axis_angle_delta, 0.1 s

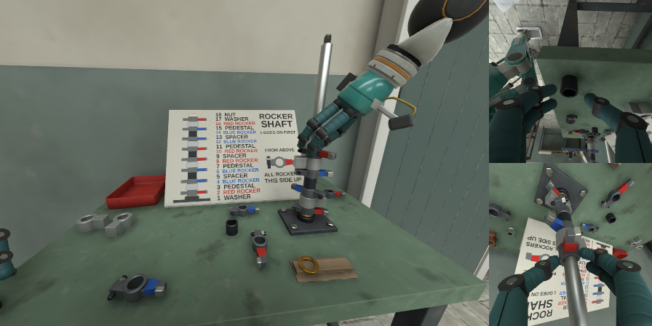R 514 -192 189, 44 41 -80, -57 81 11, 32, tips 0 -24 146, 12 20 145, -12 30 146. L 373 320 39, -1 -53 -85, 100 -1 -1, 38, tips 0 28 145, 12 -27 146, -12 -27 146. Base. Head -6 17. Camera 188 -9 252, 95 -10 -29, -10 -99 0

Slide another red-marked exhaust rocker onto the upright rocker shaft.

right position: -1.1 -1.0 1.1; gripper: 4.0; thumb: 0.0 -0.5 0.0; index: 0.0 0.6 0.1; middle: 0.0 0.4 0.0
left position: 0.0 -0.2 -1.3; rotation: 0.36 -0.93 0.00 0.1; gripper: 3.8; thumb: 0.0 0.0 0.0; index: 0.0 0.0 0.0; middle: 0.0 0.0 0.0
